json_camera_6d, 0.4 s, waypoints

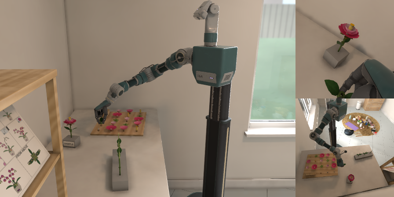R -291 145 1661, 2 100 8, -99 3 -11, 1, tips 16 35 124, 16 56 126, 7 45 63, -10 43 56, -22 41 51. Base. Camera 727, 0 -96 -28
{"arm": {"position": [-0.291, 0.145, 1.661], "rotation": [0.112, 0.075, -0.991, -0.993, 0.030, -0.110], "gripper": 0.001, "thumb": [0.016, 0.035, 0.124], "index": [0.016, 0.056, 0.126], "middle": [0.007, 0.045, 0.063], "ring": [-0.010, 0.043, 0.056], "little": [-0.022, 0.041, 0.051]}, "base": [0.000, 0.000, 0.000]}

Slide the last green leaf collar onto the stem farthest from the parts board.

{"arm": {"position": [-0.246, 0.130, 1.521], "rotation": [0.137, 0.077, -0.988, -0.990, 0.039, -0.134], "gripper": 0.000, "thumb": [0.018, 0.046, 0.121], "index": [0.018, 0.045, 0.121], "middle": [0.007, 0.045, 0.063], "ring": [-0.011, 0.044, 0.055], "little": [-0.021, 0.042, 0.052]}, "base": [0.000, 0.000, 0.000]}
